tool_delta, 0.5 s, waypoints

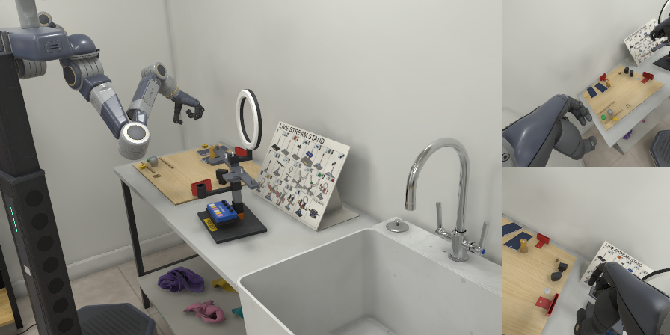R -268 510 1844, -5 99 10, 91 0 42, 29, tips 15 15 111, 16 75 108, 6 44 74, -10 40 66, -22 39 59. L -757 335 2233, 6 98 -17, -94 0 -35, 27, tips 14 -26 124, 24 -68 125, 6 -68 126, -10 -40 66, -21 -39 59. Base. Camera 828, -3 36 93, 100 8 0

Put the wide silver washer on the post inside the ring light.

R521530600494494566499t501502496i500502500m499500500r500499500l500500499 L500500500500500500499t500500500r500500499l500500500 B500500500
